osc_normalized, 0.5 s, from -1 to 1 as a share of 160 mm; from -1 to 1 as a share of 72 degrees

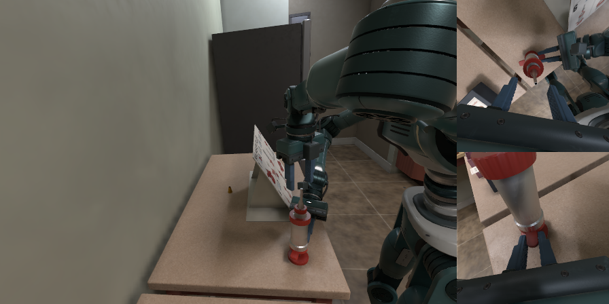R 342 142 44, 8 85 -52, 100 -10 0, 19. L 347 185 261, -1 -1 -100, -61 -79 1, 53. Base. Camera 276 705 555, 43 -83 -36, -90 -42 -10

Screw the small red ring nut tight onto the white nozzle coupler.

[0.000, 0.000, 0.000, 0.000, 0.000, 0.000, 1.00, -0.003, -0.007, -0.002, 0.006, -0.003, 0.014, 0.04, 0.000, 0.000, 0.000]
